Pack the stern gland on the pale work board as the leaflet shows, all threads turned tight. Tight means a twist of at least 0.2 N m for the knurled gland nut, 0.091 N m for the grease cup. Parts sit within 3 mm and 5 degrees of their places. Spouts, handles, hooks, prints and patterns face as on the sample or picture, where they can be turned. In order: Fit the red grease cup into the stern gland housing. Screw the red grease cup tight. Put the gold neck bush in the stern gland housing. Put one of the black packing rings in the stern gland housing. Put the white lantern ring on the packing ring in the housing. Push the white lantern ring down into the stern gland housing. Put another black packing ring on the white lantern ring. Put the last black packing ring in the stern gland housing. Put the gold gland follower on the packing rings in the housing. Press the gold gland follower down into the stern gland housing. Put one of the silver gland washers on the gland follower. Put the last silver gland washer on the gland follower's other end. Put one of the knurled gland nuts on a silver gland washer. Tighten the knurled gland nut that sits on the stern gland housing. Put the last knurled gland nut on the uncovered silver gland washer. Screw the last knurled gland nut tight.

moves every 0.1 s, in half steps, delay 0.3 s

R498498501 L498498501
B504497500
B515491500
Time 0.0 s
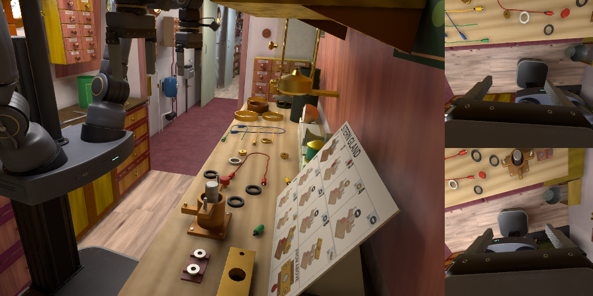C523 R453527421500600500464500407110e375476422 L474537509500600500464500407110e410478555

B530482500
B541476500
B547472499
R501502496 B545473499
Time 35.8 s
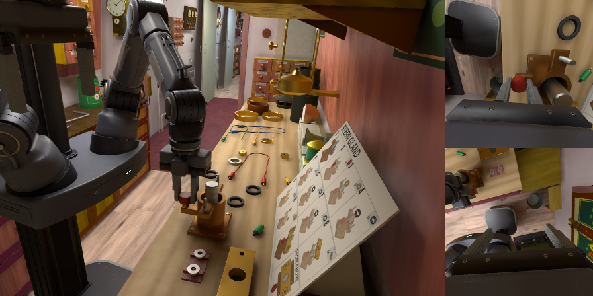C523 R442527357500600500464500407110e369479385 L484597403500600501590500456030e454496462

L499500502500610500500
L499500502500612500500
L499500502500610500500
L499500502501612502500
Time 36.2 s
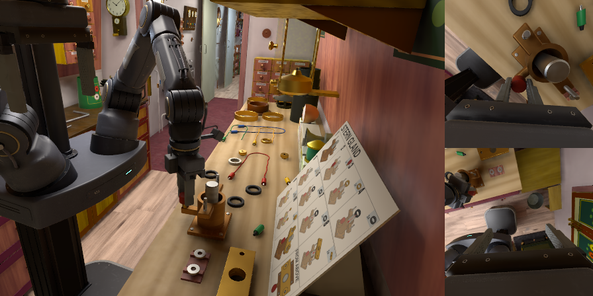C523 R442527357500600500464500407110e369479385 L484597403501600500523500403030e460498467

L499500502501612502500
L499500502500612500500e535518519
L499500502500612500500
L499500504500610500500
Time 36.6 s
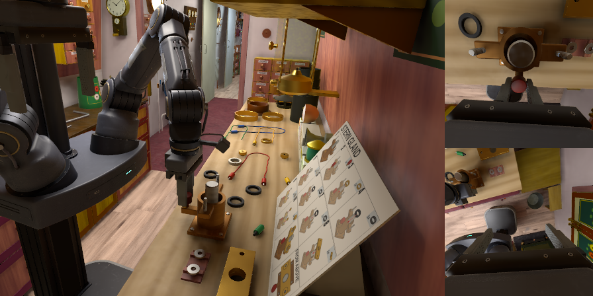C523 R442527357500600500464500407110e369479385 L484597403500600500455500411030e466500470

L499500504500606500500
L499498502500496500500
hold
hold
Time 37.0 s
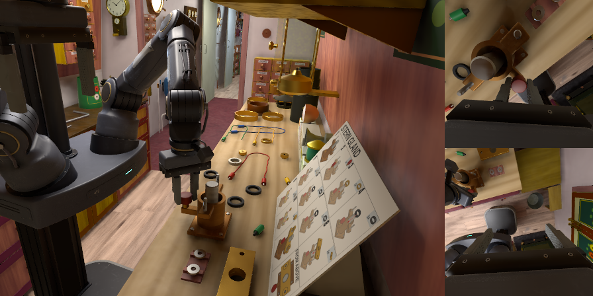C523 R442527357500600500464500407110e369478385 L484597403500600500406500467030e472504473

hold
hold
L500498500500542500500
L500498500500580500500
L500498500500578500500
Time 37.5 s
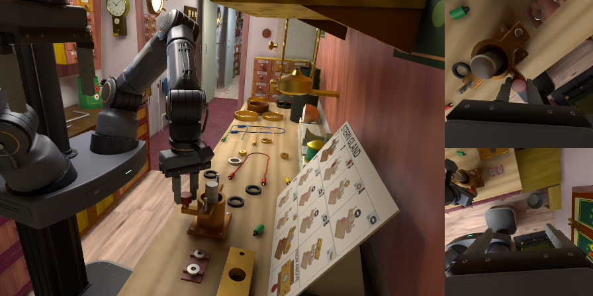C523 R442527358500600500464500407110e369478385 L484597404500600500414500449029e471503472

L500498500500552500500
L499498502498532501500
hold
hold
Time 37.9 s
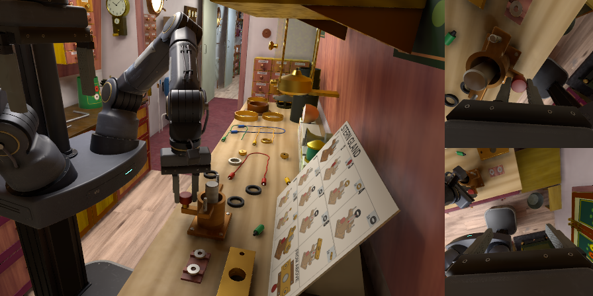C523 R442527357500600500464500407110e369478385 L484597403500600500401500488030e473505474

L499498502500502500510
L499498502500502500505
hold
hold
hold
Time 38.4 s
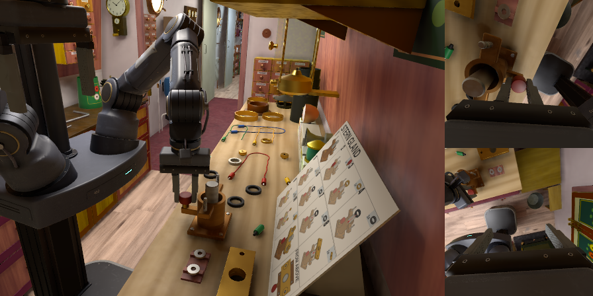C523 R442527357500600500464500407110e369478385 L484597403500600499400500497030e474505474

hold
hold
L499500502
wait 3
L499472504
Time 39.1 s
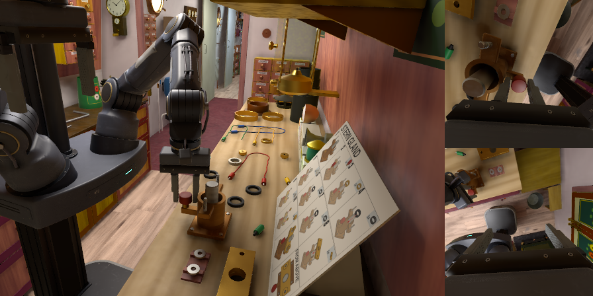C523 R442527357500600500464500407110e369478385 L484597403500600499400500498035e474505474

L500448513500498500525e494482523
L499442546498492499500e493464552
L500460584498482499500e488456579
L505480607496476499500e484454592
L509498614496472501500e481460591
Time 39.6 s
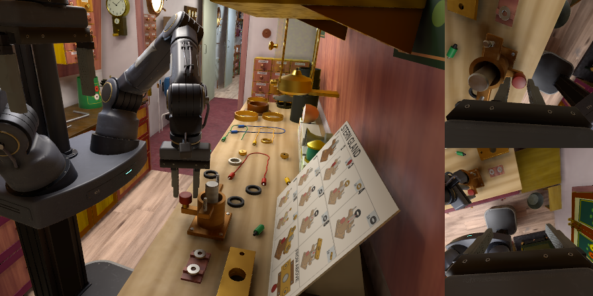C523 R442527357500600500464500407110e369478385 L484590405500600499400500497035e473501479

L518506616496470501500e480466589
L525508612498470499500e477474584
L533510611498472499500
L539508610496472499500
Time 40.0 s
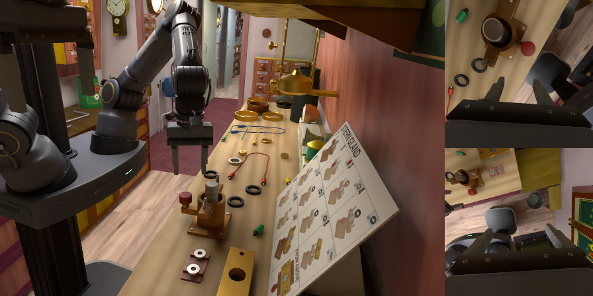C523 R442527358500600500464500407110e369478385 L485587426501600496402500479060e469492499

L548508607496470499500
L553508603497470497500
L557508600497472497500
L559508601497472497500
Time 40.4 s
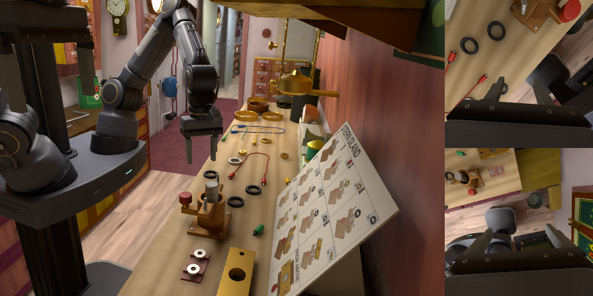C523 R442527358500600500464500407110e369479385 L493589449502600494409500459060e463488514

L559508599498472499500
L560508603497470497500
L559508601497470497500
L559506601497470497500
